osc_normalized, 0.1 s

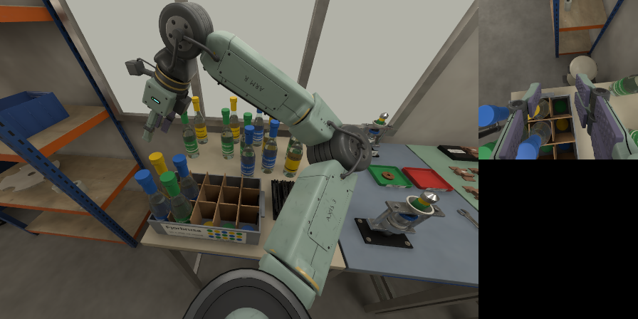R 575 265 286, 6 57 -82, 99 -11 0, 46. Base. Head 6 42. Camera 239 9 507, 74 8 -67, 11 -99 0

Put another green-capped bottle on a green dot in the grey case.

[0.143, 0.018, 0.001, 0.001, 0.003, -0.075, 0.24, 0.000, 0.000, 0.000, 0.000, 0.000]
